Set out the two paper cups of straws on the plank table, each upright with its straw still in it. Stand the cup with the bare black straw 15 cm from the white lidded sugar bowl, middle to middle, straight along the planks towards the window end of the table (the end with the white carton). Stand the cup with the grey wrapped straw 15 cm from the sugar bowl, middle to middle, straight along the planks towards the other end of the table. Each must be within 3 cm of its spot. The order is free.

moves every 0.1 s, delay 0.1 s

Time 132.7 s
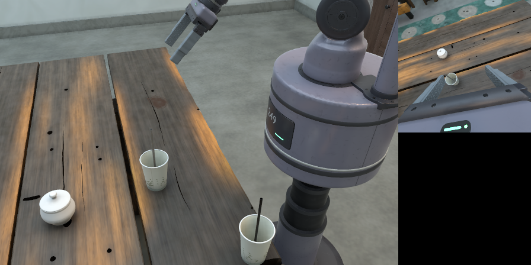C537 R481599473437577488481500598110e565480463

hold
R497504499500499500500
R492511497500498500500
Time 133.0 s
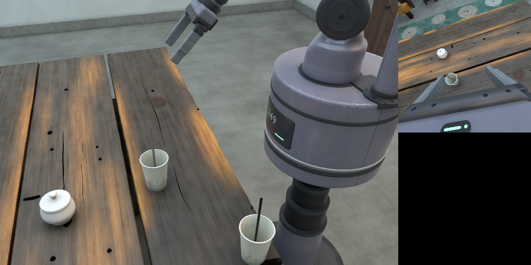C537 R481599473437577488481500598110e565480463

R486522493500496499500
R481533488500493499500
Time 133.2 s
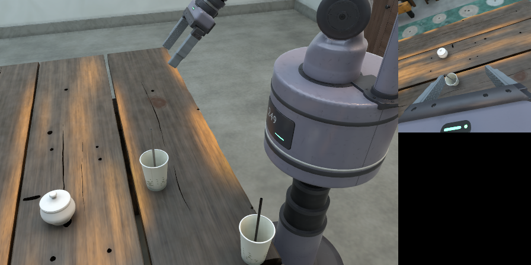C537 R479602472437577486479500598110e561481464

R482541485501491499500
R485545482501490499500
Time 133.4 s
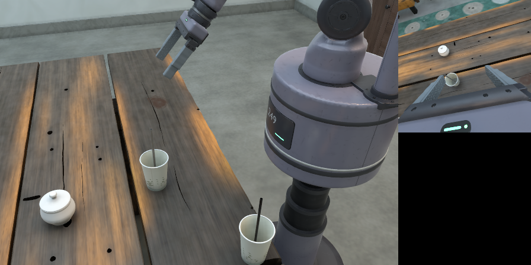C537 R474610469439578483473500596110e552485467

R490547480501488499500
R495548479500487499500
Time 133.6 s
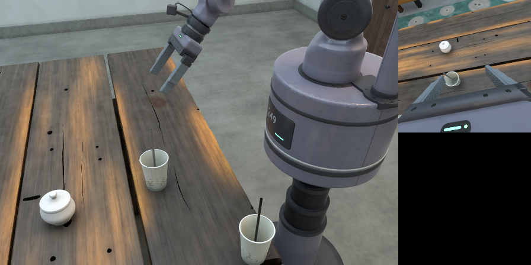C537 R471620465442579479465500594110e541491469

R499548478500488499500
R504547476501488499500
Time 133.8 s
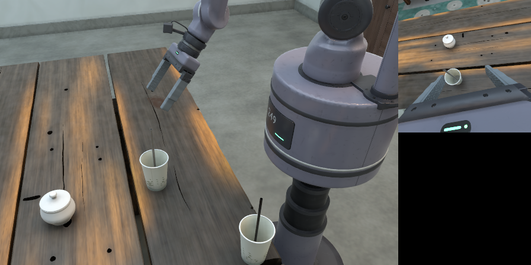C537 R471631460445579473456500590110e531498471

R509545475501489499500
R512541477500491499500
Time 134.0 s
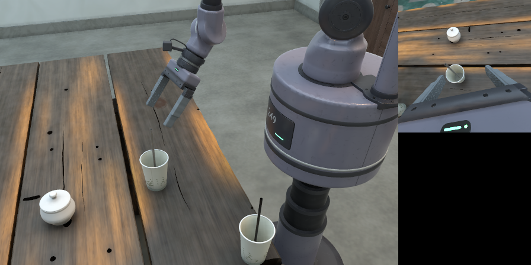C537 R472641455448580469449500586110e523506472

R512533481500493499500
R510522486500495500500
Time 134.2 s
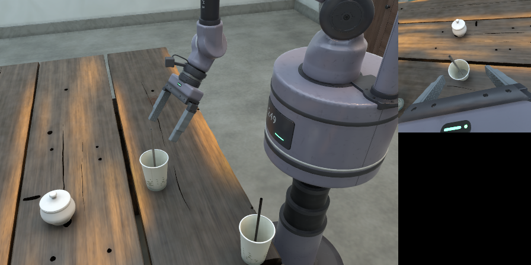C537 R474650450451580466443500582110e516514471

R507512492
hold
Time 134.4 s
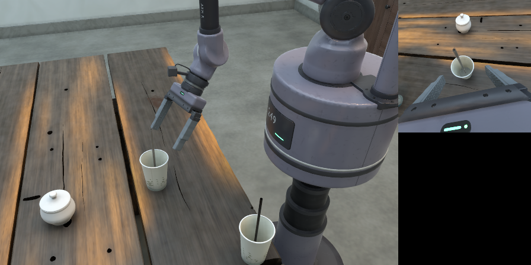C537 R476654447452580465441500581110e513519470

R501501500
hold
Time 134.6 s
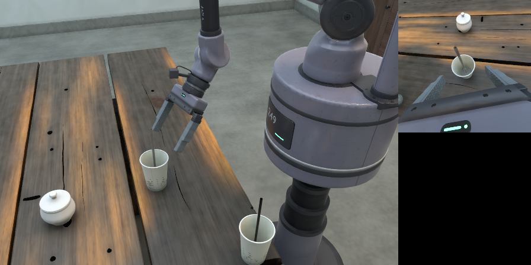C537 R477654447452580465441500581110e512520470

hold
R497505497
R492515493
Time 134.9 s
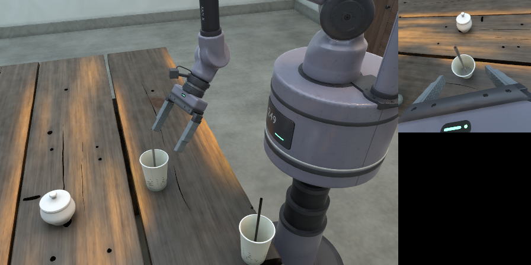C537 R477655447452580465441500581110e512520470

R486525489
R482531486
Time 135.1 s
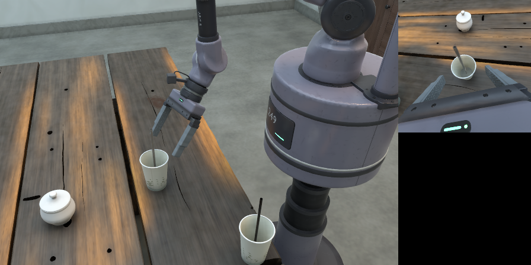C537 R474659445452580465441500581110e510523469

R482531485
R485526488500500500469
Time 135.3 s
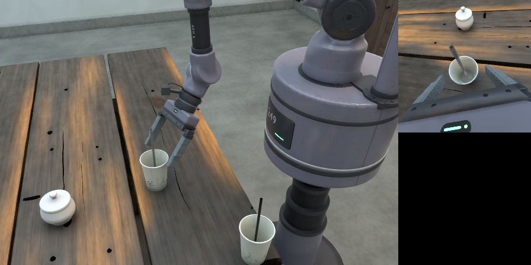C537 R470666442452580465441500580110e506530466

R489519491
R493513494
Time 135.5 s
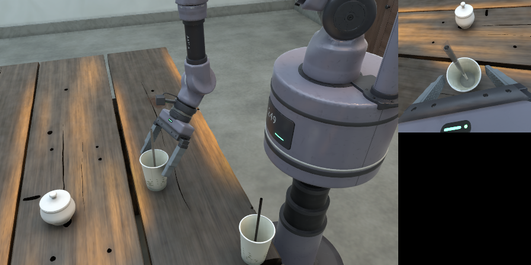C537 R467672439452580464440500580110e504536463

R496507497
hold
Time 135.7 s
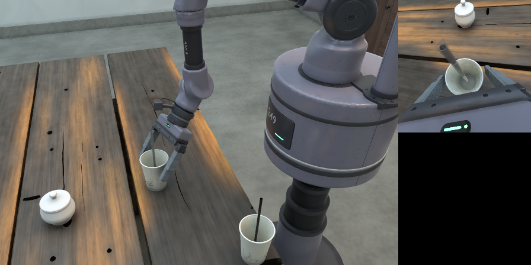C537 R466674438452580464441500580096e503539462

hold
R500500500
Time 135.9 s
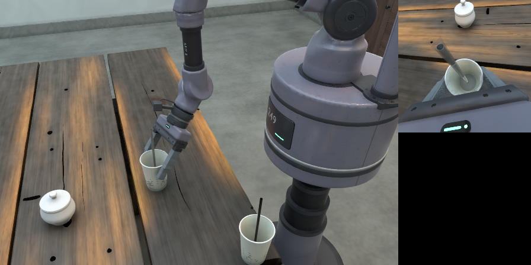C537 R466674438452580464441500580082e502540462

hold
hold
R498491500
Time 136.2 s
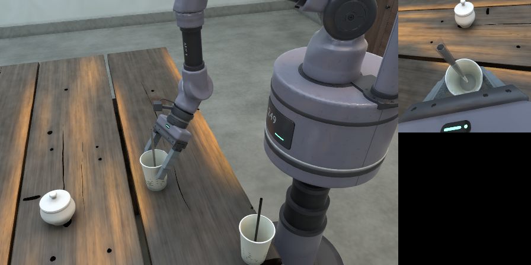C537 R466674438452580464441500580080e502540462

R496482500
R493481501
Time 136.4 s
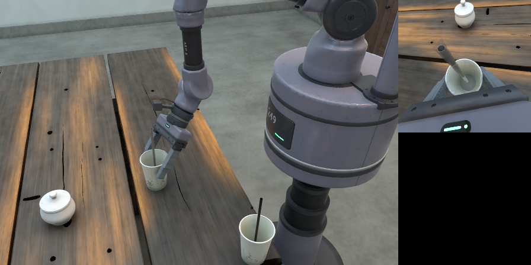C537 R465673438452580464441500580080e503538462

R490485501
R493492501
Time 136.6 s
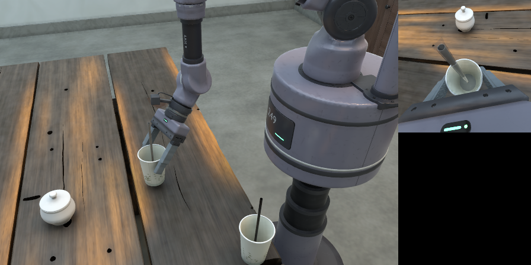C537 R464668438452580465441500580079e504534461

hold
hold
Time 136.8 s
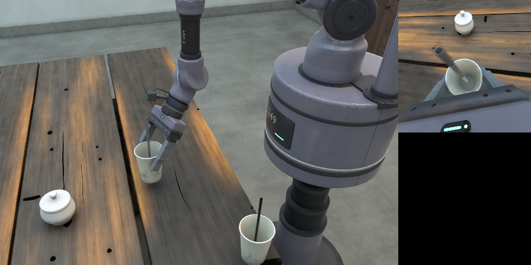C537 R462666438452580464441500580079e505532461

hold
R490498500500501500500
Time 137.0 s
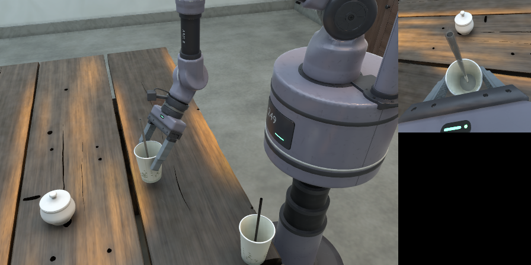C537 R462666438452580464441500580079e505532461

R478497501500502500500
R464496502500504500500
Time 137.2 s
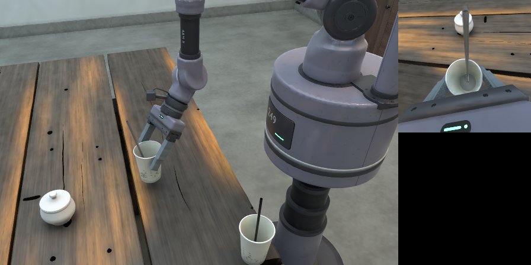C537 R460666438452580465441500581079e505532461

R454495504500506500500
R448494504500508500500
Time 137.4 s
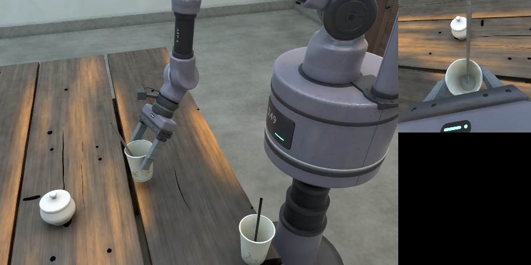C537 R453665438451580466443500582079e504533460

R445495505500509500500
R444497505501509501500
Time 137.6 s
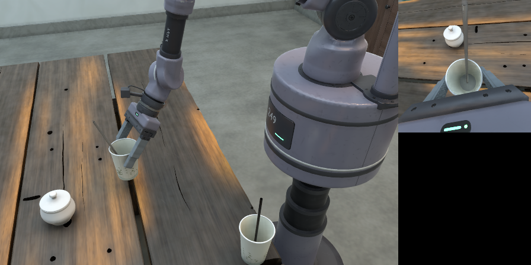C537 R442664439450580468448501585079e504534459

R443499505501510501500
R444500504500510500500
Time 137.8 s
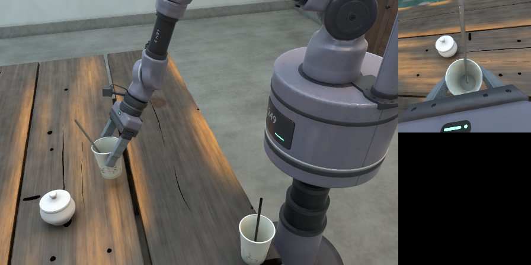C537 R430664440448581472453501589079e502538457

R445500504500509501500
R447501504501507501500
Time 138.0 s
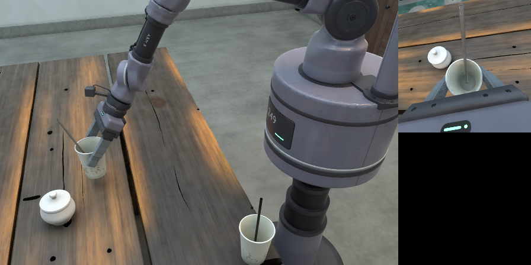C537 R418664441447581476460501592079e501544456

R451503504500506501500
R459508504500505501500
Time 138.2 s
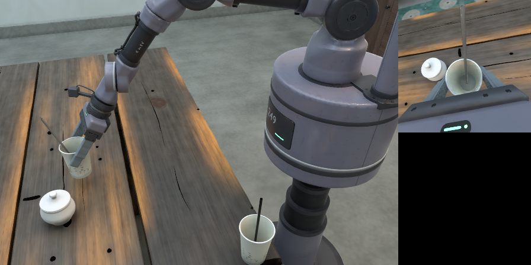C537 R406664441445581479465501594079e499552455

R469514503
R481518502
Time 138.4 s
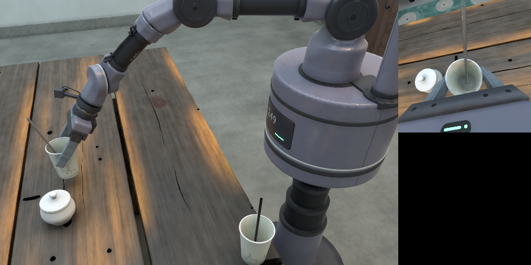C537 R397666442445581480468501595079e499562455

R491519501
R496516500
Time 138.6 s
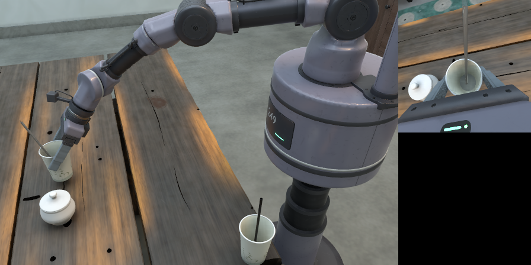C537 R393669442444581481469501595079e499573455

R499512500501501501531
R500507500
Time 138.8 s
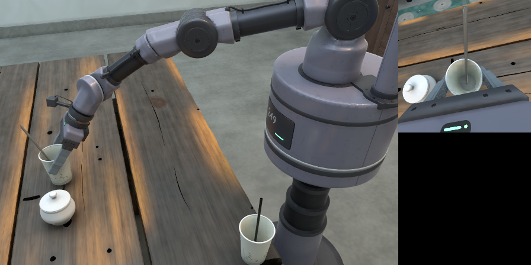C537 R392673443444581481469501595079e500579455

R500502500500500501500
hold
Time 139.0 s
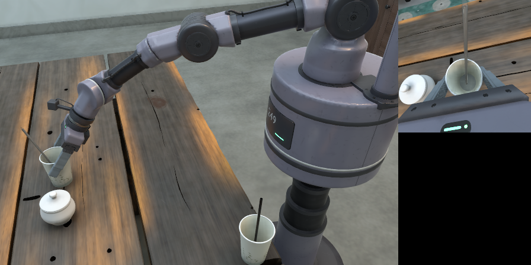C537 R392674442444581482469500595087e500581454

hold
hold
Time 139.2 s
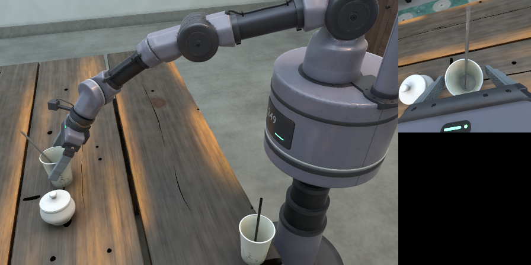C537 R392674443443580482469500595110e500580454

hold
hold
R505492501
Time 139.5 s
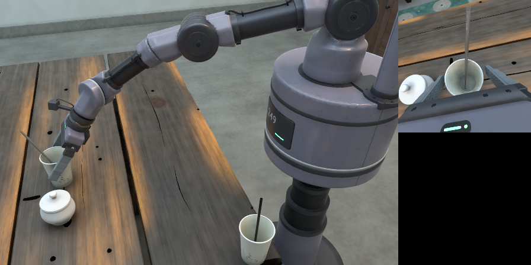C537 R392674443443580482469500595110e500580454

R511483503
R520473506
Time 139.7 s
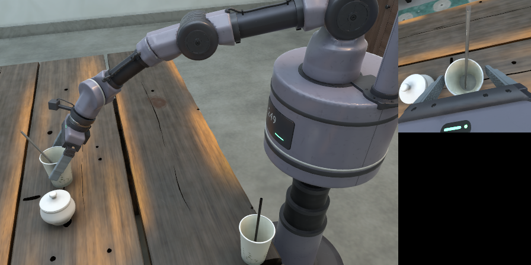C537 R393673443443580482469500595110e500577454

R527465507
R533461504500498499500
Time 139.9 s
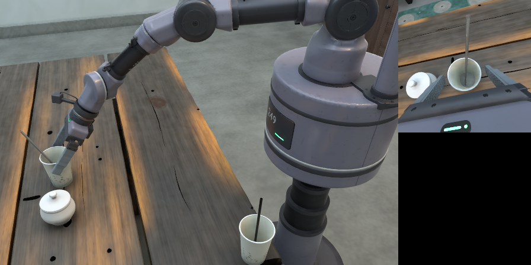C537 R396668444443580482469500595110e499564455

R537462500500496499500
R541465494500493498500
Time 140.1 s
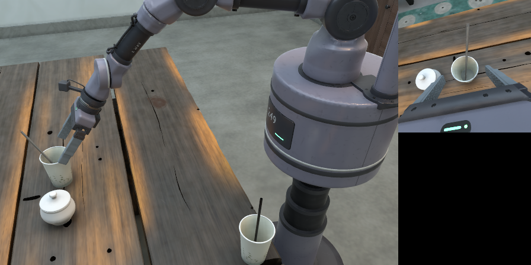C537 R403659445443580481468500595110e500549456

R543469488500490498500
R545473483500488499500
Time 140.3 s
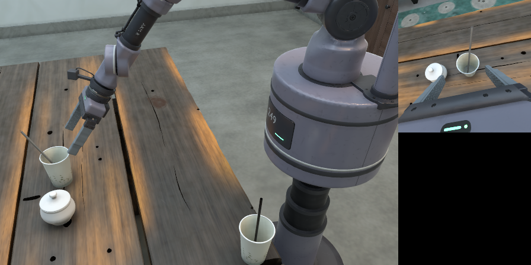C537 R411651444444580479464499593110e503537457

R546476480500487499500
R547480478500486498500
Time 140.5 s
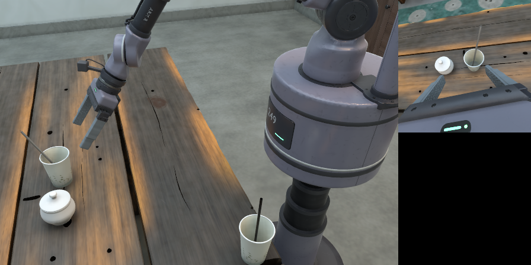C537 R421644441446580475457499590110e507527456

R548483476500485498500
R548486475500484499500
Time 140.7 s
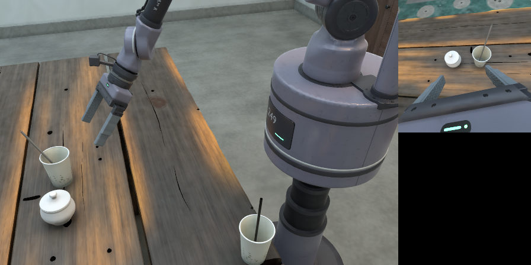C537 R431640437449581470448499585110e511519456

R549488475500484499500
R549491475500483498500
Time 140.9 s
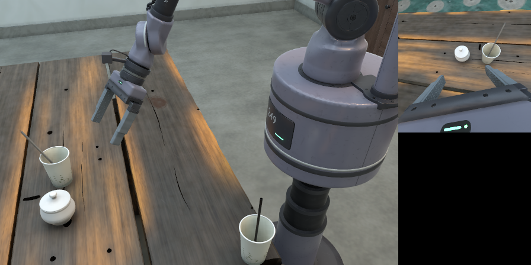C537 R441636432453581465439498579110e515513455

R550493475500482498500
R550494475500482498500
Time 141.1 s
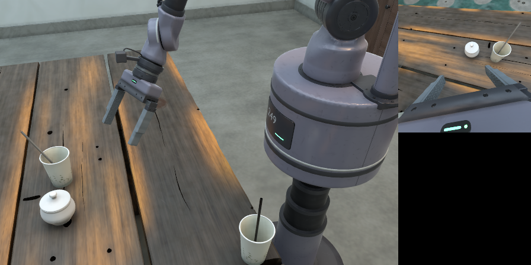C537 R452634427457581460430498571110e519508454

R551496475500483498500
R551498475500483499500
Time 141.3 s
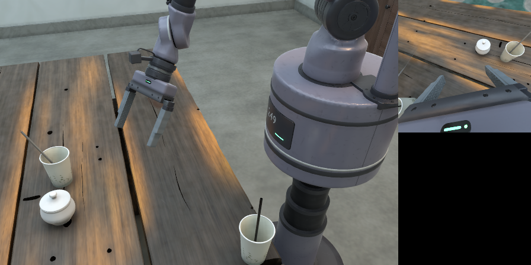C537 R460633423462582457423498564110e522504452

R551500476500482499500
R551503476500482498500
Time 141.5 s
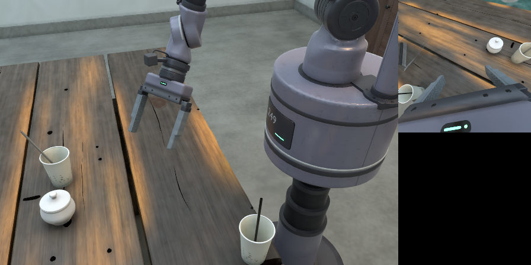C537 R474632417469582453414498552110e525502451

R550505475500482498500
R549508475500483498500
